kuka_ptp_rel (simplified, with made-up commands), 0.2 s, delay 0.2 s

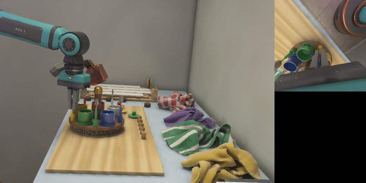R joints 16 -4 104 0 80 -81, 590 -150 103, 0 0 -100, -91 42 0, 7. Camera 797 -1296 428, 2 98 -22, 100 0 7

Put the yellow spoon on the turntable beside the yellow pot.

PTP_REL {A1 -0.03, A2 0.05, A3 0.01, A4 0.06, A5 -0.01, A6 0.02}
GRIP(21.8)
